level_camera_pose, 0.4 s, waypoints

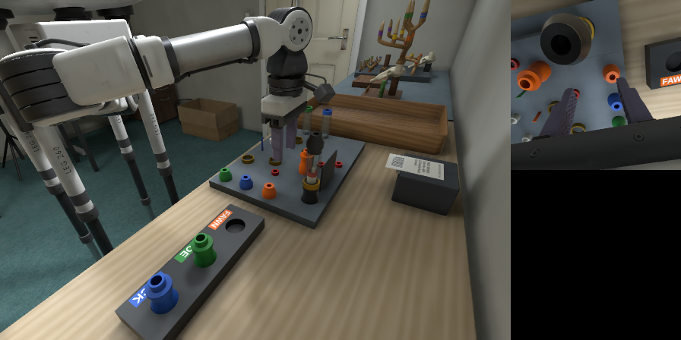R 53 246 470, 0 100 -1, -53 -1 -84, 52. Camera 387, -2 54 84, 100 4 0
R513561368500600499447499416052

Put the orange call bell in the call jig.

R530565388500600500446500416052
